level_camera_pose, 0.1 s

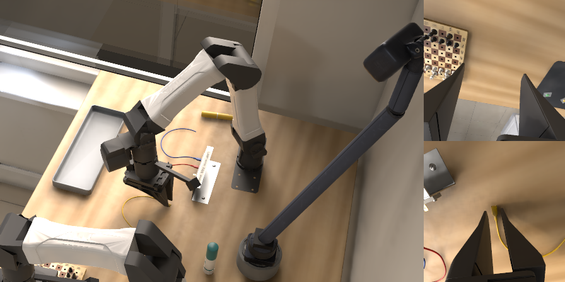R 36 1362 1041, 15 99 -4, -40 3 -91, 18. L -191 1268 670, -2 100 -2, -17 -2 -99, 75. Camera 1382, 8 74 67, 99 -10 0
R509840510515599496460503409018 L452817418498600498483498401075

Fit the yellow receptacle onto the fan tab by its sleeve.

R508842510516599497458504410018
